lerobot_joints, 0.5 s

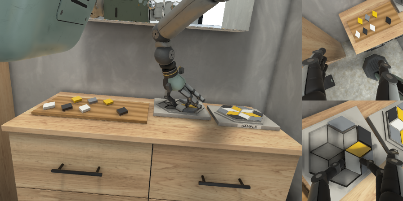R joints 92 31 -123 74 -66 -18 -105, 655 -373 45, 24 -41 -88, -53 -82 23, 38, tips 0 -31 145, 23 91 139, 0 25 147, -23 88 139. L joints -53 108 85 144 -84 11 -138, 426 264 333, 41 -13 -90, -51 -85 -11, 126, tips 0 76 145, 23 -74 147, 0 -74 147, -23 -74 147. Torso joints 815. Base. Camera -208 -209 315, 96 -4 -29, -2 -100 7
{"right_j1.pos": 91.7, "right_j2.pos": 31.4, "right_j3.pos": -122.5, "right_j4.pos": 73.9, "right_j5.pos": -66.3, "right_j6.pos": -17.9, "right_j7.pos": -104.8, "right_grip.pos": 30, "right_thumb_x.pos": 0.0, "right_thumb_y.pos": -30.6, "right_thumb_z.pos": 145.1, "right_index_x.pos": 23.0, "right_index_y.pos": 91.0, "right_index_z.pos": 138.7, "right_middle_x.pos": 0.0, "right_middle_y.pos": 25.3, "right_middle_z.pos": 147.2, "right_ring_x.pos": -23.0, "right_ring_y.pos": 88.1, "right_ring_z.pos": 139.5, "left_j1.pos": -52.6, "left_j2.pos": 107.6, "left_j3.pos": 85.3, "left_j4.pos": 144.3, "left_j5.pos": -83.8, "left_j6.pos": 10.6, "left_j7.pos": -137.8, "left_grip.pos": 100, "left_thumb_x.pos": 0.0, "left_thumb_y.pos": 75.7, "left_thumb_z.pos": 144.9, "left_index_x.pos": 23.0, "left_index_y.pos": -74.1, "left_index_z.pos": 146.5, "left_middle_x.pos": 0.0, "left_middle_y.pos": -74.1, "left_middle_z.pos": 146.5, "left_ring_x.pos": -23.0, "left_ring_y.pos": -74.1, "left_ring_z.pos": 146.5, "t1.pos": 815.3, "forward.pos": 0.0, "left.pos": 0.0, "turn_left.pos": 0.0}

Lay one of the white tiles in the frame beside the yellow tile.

{"right_j1.pos": 91.8, "right_j2.pos": 31.5, "right_j3.pos": -122.5, "right_j4.pos": 74.0, "right_j5.pos": -66.5, "right_j6.pos": -17.9, "right_j7.pos": -104.8, "right_grip.pos": 38, "right_thumb_x.pos": 0.0, "right_thumb_y.pos": -37.1, "right_thumb_z.pos": 145.0, "right_index_x.pos": 23.0, "right_index_y.pos": 92.9, "right_index_z.pos": 137.9, "right_middle_x.pos": 0.0, "right_middle_y.pos": 29.3, "right_middle_z.pos": 147.1, "right_ring_x.pos": -23.0, "right_ring_y.pos": 87.8, "right_ring_z.pos": 139.7, "left_j1.pos": -52.6, "left_j2.pos": 107.6, "left_j3.pos": 85.3, "left_j4.pos": 144.3, "left_j5.pos": -83.8, "left_j6.pos": 10.6, "left_j7.pos": -137.8, "left_grip.pos": 100, "left_thumb_x.pos": 0.0, "left_thumb_y.pos": 75.8, "left_thumb_z.pos": 144.9, "left_index_x.pos": 23.0, "left_index_y.pos": -74.1, "left_index_z.pos": 146.5, "left_middle_x.pos": 0.0, "left_middle_y.pos": -74.1, "left_middle_z.pos": 146.5, "left_ring_x.pos": -23.0, "left_ring_y.pos": -74.1, "left_ring_z.pos": 146.5, "t1.pos": 815.3, "forward.pos": 0.0, "left.pos": -0.1, "turn_left.pos": 0.0}
